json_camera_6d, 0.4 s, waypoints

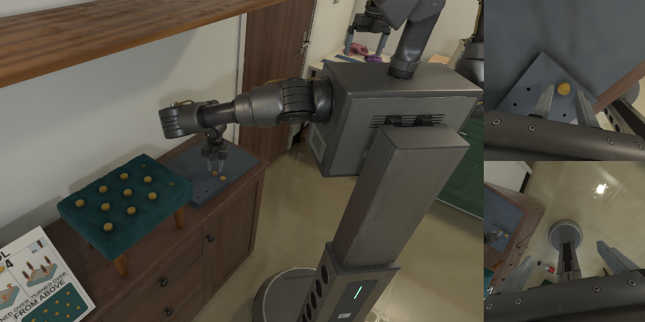R 425 -385 1115, -6 77 64, 99 -4 14, 110. L -116 32 1382, -6 77 63, 98 16 -10, 37. Base. Camera 970, 6 -77 -64
{"right": {"position": [0.425, -0.385, 1.115], "rotation": [-0.135, -0.639, 0.757, 0.989, -0.039, 0.143], "gripper": 0.110}, "left": {"position": [-0.116, 0.032, 1.382], "rotation": [0.173, -0.617, 0.768, 0.983, 0.156, -0.096], "gripper": 0.037}, "base": [0.000, 0.000, 0.000]}

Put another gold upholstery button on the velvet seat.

{"right": {"position": [0.425, -0.385, 1.115], "rotation": [-0.135, -0.639, 0.757, 0.989, -0.039, 0.143], "gripper": 0.110}, "left": {"position": [-0.118, 0.047, 1.394], "rotation": [0.174, -0.619, 0.766, 0.983, 0.157, -0.096], "gripper": 0.037}, "base": [0.000, 0.000, 0.000]}
